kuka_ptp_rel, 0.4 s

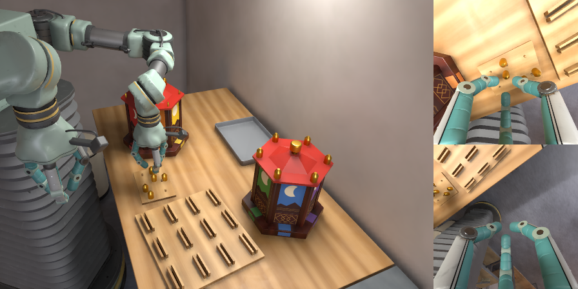R joints 118 50 -101 98 -113 122 -61, 480 -298 280, 0 0 -100, -40 -92 0, 17, tips 0 -17 146, 14 8 147, -14 9 146. L joints 85 19 -91 97 -129 106 -3, 484 39 70, 0 0 -100, 67 -74 0, 28, tips 0 22 146, 19 -11 146, -19 -11 146. Torso joints 351. Base. Camera 849 -642 713, -20 78 -60, 96 28 4

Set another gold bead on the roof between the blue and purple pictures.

R: GRIP(16.8)
L: PTP_REL {A1 -1.77, A2 -0.23, A3 -0.52, A4 -0.56, A5 -1.17, A6 -1.26, A7 0.40}
L: GRIP(27.9)
